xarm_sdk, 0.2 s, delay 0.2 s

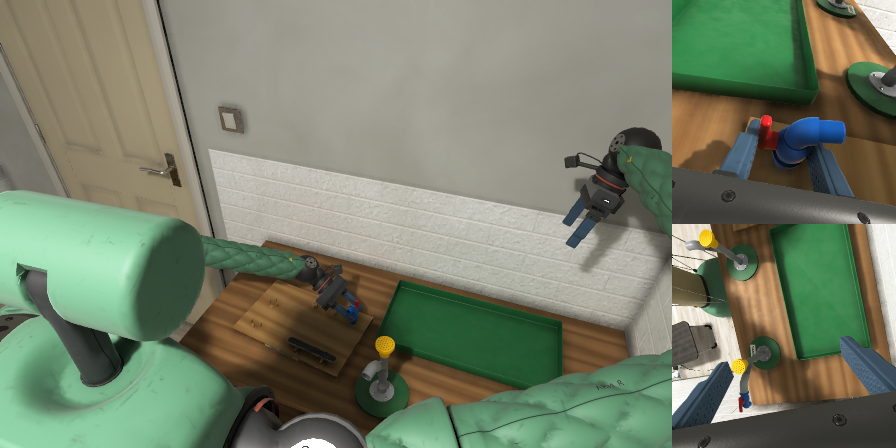R 785 -584 1247, -17 32 -93, 98 -6 -20, 110. L 780 -79 812, -16 -83 -53, -98 19 0, 45. Camera -123 -344 1854, 76 27 -59, 32 -95 -2
right.set_servo_cartesian([784.6, -583.7, 1246.6, -168.1, -17.5, 82.7])
right.set_gripper_position(850)
left.set_servo_cartesian([779.9, -79.0, 811.7, -179.9, -58.0, -100.9])
left.set_gripper_position(348)

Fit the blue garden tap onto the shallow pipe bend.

right.set_servo_cartesian([784.8, -583.4, 1246.7, -168.1, -17.5, 82.7])
left.set_servo_cartesian([774.3, -76.5, 841.5, -174.6, -58.4, -105.3])
left.set_gripper_position(271)
